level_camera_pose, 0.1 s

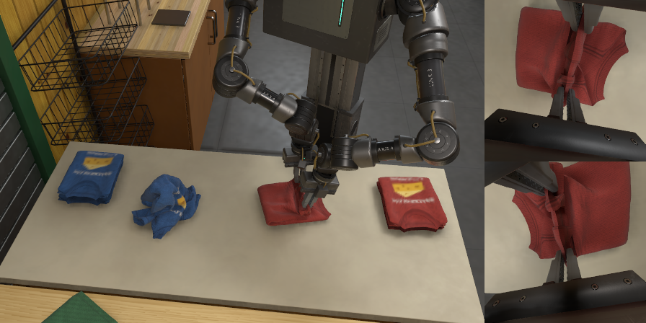R 182 1145 1117, 0 100 -5, -99 -1 -14, 7. L 200 1145 1006, -26 97 0, 96 26 13, 8. Base. Camera 1205, 0 69 72, 100 0 0
R546786529500600495401499486007 L550786502474597500596526513008 B500500500

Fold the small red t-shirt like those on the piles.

R547788530500600495401500486007 L551787502474597500596526513008
